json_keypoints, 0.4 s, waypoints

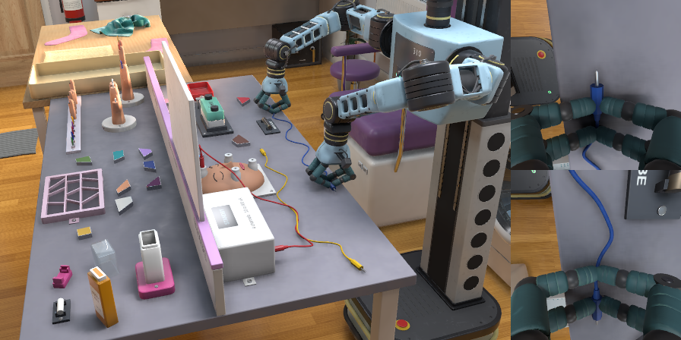R 376 -425 792, 11 1 -99, 99 -3 11, 0, tips 19 -4 109, 19 7 109, -19 10 108, -19 -8 106. L 394 100 791, 11 -3 -99, 99 -3 11, 2, tips 19 11 107, 19 -8 105, -19 -5 108, -19 6 108. Base. Camera 936 1321 1561, -24 -85 -47, -96 29 -4
{"right": {"points": [362.2, -426.4, 911.0, 366.1, -424.5, 790.7, 386.0, -425.0, 793.0], "thumb": [18.6, -3.8, 108.7], "index": [18.6, 6.6, 109.1], "middle": [-18.6, 10.3, 107.7], "ring": [-18.6, -7.9, 105.6]}, "left": {"points": [381.1, 103.6, 910.1, 405.4, 99.9, 792.1, 383.3, 100.7, 789.6], "thumb": [18.5, 10.5, 106.7], "index": [18.6, -7.9, 104.6], "middle": [-18.6, -5.3, 107.9], "ring": [-18.6, 5.9, 108.2]}, "base": [0.0, 0.0, 0.000]}

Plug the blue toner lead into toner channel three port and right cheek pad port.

{"right": {"points": [365.8, -421.9, 972.0, 371.6, -415.1, 851.9, 391.5, -416.0, 854.5], "thumb": [18.6, 11.3, 93.5], "index": [18.6, -16.4, 83.1], "middle": [-18.6, -10.6, 85.7], "ring": [-18.6, 10.6, 88.0]}, "left": {"points": [385.0, 110.7, 951.7, 409.0, 106.5, 833.7, 389.3, 108.3, 831.3], "thumb": [18.5, -3.0, 95.1], "index": [18.6, 10.4, 87.8], "middle": [-18.6, 16.2, 84.4], "ring": [-18.6, -16.6, 83.8]}}
